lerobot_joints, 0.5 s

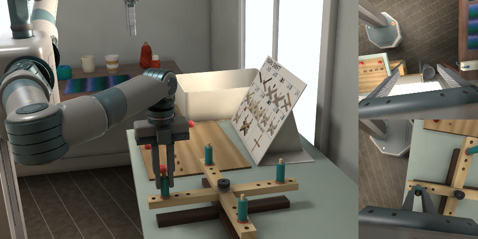R joints 116 84 -112 130 -85 92 -44, 403 -441 116, 0 0 -100, 100 1 0, 21. L joints 1 118 13 103 121 -97 18, 424 541 345, 0 0 -100, 0 100 0, 128. Torso joints 624. Base. Camera 267 -1494 673, 16 93 -34, 98 -18 -4
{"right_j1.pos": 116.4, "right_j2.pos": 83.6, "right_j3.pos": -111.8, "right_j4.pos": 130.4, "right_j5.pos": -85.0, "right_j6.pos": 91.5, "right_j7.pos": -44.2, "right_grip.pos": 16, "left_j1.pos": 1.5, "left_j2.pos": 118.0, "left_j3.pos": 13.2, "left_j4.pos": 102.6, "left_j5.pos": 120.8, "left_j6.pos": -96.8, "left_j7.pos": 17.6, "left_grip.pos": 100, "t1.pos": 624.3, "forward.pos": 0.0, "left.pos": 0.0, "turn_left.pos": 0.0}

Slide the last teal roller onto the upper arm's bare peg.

{"right_j1.pos": 116.5, "right_j2.pos": 83.8, "right_j3.pos": -111.8, "right_j4.pos": 130.8, "right_j5.pos": -85.3, "right_j6.pos": 91.6, "right_j7.pos": -44.0, "right_grip.pos": 28, "left_j1.pos": 1.5, "left_j2.pos": 118.0, "left_j3.pos": 13.2, "left_j4.pos": 102.7, "left_j5.pos": 120.8, "left_j6.pos": -96.8, "left_j7.pos": 17.6, "left_grip.pos": 100, "t1.pos": 624.2, "forward.pos": 0.0, "left.pos": -0.2, "turn_left.pos": 0.0}
